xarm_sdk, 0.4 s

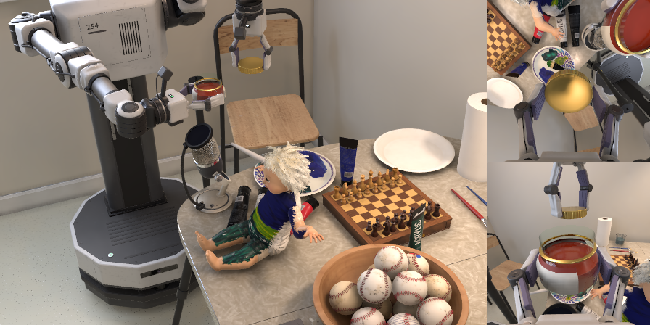R 685 148 371, -25 97 -1, 97 25 -1, 76. L 665 262 417, 0 0 -100, -58 -81 0, 67. Camera 2116 -223 1171, -79 24 -57, 33 94 -5
right.set_servo_cartesian([685.5, 147.6, 371.5, -127.4, -89.3, 51.6])
right.set_gripper_position(674)
left.set_servo_cartesian([665.1, 262.3, 417.4, 179.8, -0.1, -35.6])
left.set_gripper_position(591)

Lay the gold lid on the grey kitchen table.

right.set_servo_cartesian([710.1, 147.1, 366.4, -110.0, -89.3, 26.7])
right.set_gripper_position(597)
left.set_servo_cartesian([649.3, 352.5, 373.3, 180.6, -0.2, -38.3])
left.set_gripper_position(506)
